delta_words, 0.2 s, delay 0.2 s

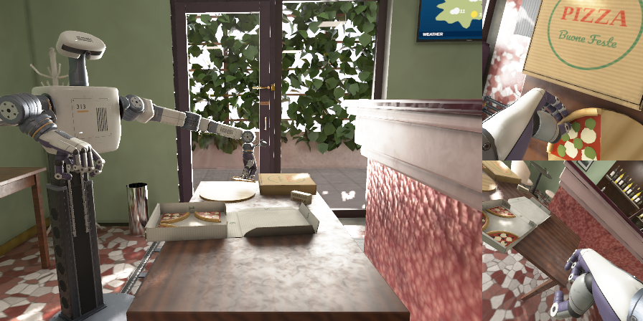R -415 199 825, 8 100 1, 99 -8 8, 28, tips 16 17 107, 16 77 108, 6 44 74, -9 40 66, -21 39 60. L 22 407 1687, -39 76 -51, -47 -64 -61, 10, tips 15 -36 124, 21 -61 125, 4 -60 125, -12 -55 121, -28 -58 110. Base. Camera 1282, 0 18 98, 100 1 0

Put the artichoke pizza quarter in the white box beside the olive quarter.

R right 0 open 1t500500500i500500500m500500500r500500500l500500500 L left 3 up 4 near 11 close 10t501485495i499510497m500505498r500500500l500500500 B500500500
